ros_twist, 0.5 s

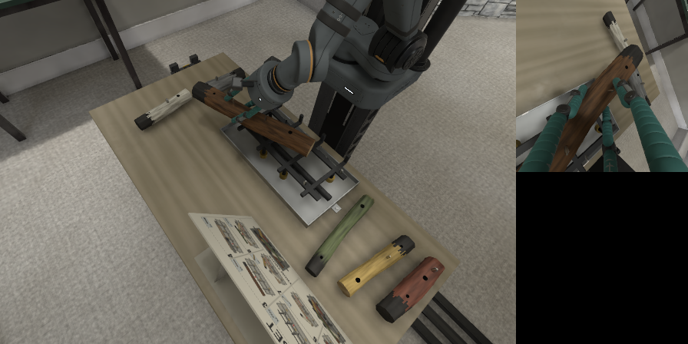R 461 -59 160, 19 -59 -78, 27 -74 62, 60. Base. Camera 774 389 714, -35 -37 -86, -77 63 4

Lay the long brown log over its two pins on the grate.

twist: {linear: {x: -0.052, y: 0.177, z: -0.014}, angular: {x: 0.01, y: 0.00, z: -0.60}}
gripper: {position: 0.021}
cmd_vel: {linear: {x: 0.000, y: 0.000}, angular: {z: 0.000}}
